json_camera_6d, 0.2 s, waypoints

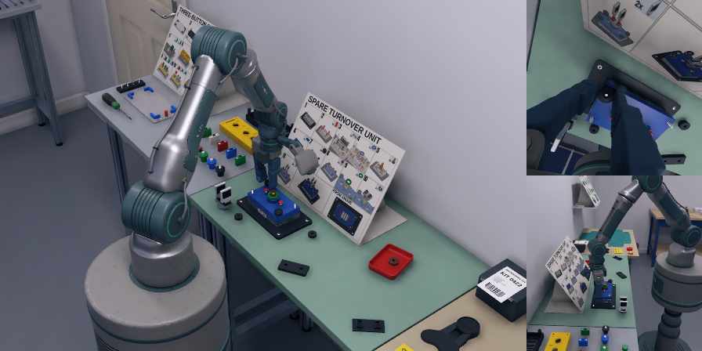R 26 23 2185, 2 82 58, 74 38 -56, 28. Base. Camera 2218, -2 -81 -58
{"arm": {"position": [0.026, 0.023, 2.185], "rotation": [0.672, -0.439, 0.596, 0.740, 0.377, -0.557], "gripper": 0.028}, "base": [0.000, 0.000, 0.000]}

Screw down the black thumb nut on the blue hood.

{"arm": {"position": [0.018, 0.025, 2.183], "rotation": [0.985, -0.115, 0.128, 0.171, 0.566, -0.806], "gripper": 0.000}, "base": [-0.001, -0.001, 0.000]}
